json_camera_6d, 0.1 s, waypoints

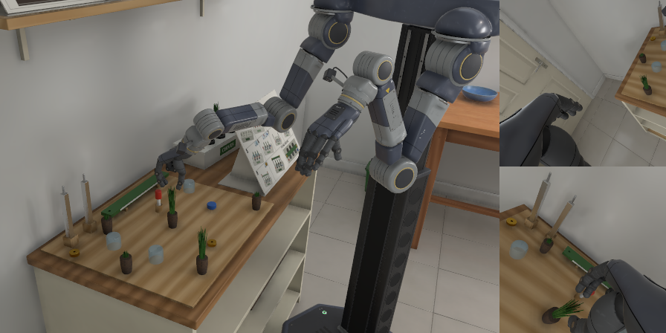R -235 51 1376, -6 89 45, -92 -22 31, 34, tips 15 22 124, 24 72 126, 7 71 125, -9 40 66, -21 39 60. L 160 -12 1051, -5 89 45, 81 -23 54, 96, tips 15 12 123, 21 -106 124, 4 -106 125, -13 -107 122, -28 -104 102. Base. Camera 835, 5 -89 -45
{"right": {"position": [-0.235, 0.051, 1.376], "rotation": [-0.378, 0.398, -0.836, -0.924, -0.217, 0.315], "gripper": 0.034, "thumb": [0.015, 0.022, 0.124], "index": [0.024, 0.072, 0.126], "middle": [0.007, 0.071, 0.125], "ring": [-0.009, 0.040, 0.066], "little": [-0.021, 0.039, 0.060]}, "left": {"position": [0.160, -0.012, 1.051], "rotation": [-0.585, -0.389, 0.712, 0.810, -0.226, 0.542], "gripper": 0.096, "thumb": [0.015, 0.012, 0.123], "index": [0.021, -0.106, 0.124], "middle": [0.004, -0.106, 0.125], "ring": [-0.013, -0.107, 0.122], "little": [-0.028, -0.104, 0.102]}, "base": [0.000, 0.000, 0.000]}

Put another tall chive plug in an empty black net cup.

{"right": {"position": [-0.236, 0.069, 1.385], "rotation": [-0.383, 0.398, -0.833, -0.922, -0.216, 0.321], "gripper": 0.034, "thumb": [0.015, 0.021, 0.124], "index": [0.024, 0.072, 0.126], "middle": [0.007, 0.071, 0.125], "ring": [-0.009, 0.040, 0.065], "little": [-0.021, 0.039, 0.059]}, "left": {"position": [0.159, -0.011, 1.050], "rotation": [-0.585, -0.389, 0.712, 0.810, -0.226, 0.542], "gripper": 0.096, "thumb": [0.015, 0.012, 0.123], "index": [0.021, -0.106, 0.124], "middle": [0.004, -0.106, 0.125], "ring": [-0.013, -0.107, 0.122], "little": [-0.028, -0.104, 0.102]}, "base": [0.000, 0.000, 0.000]}
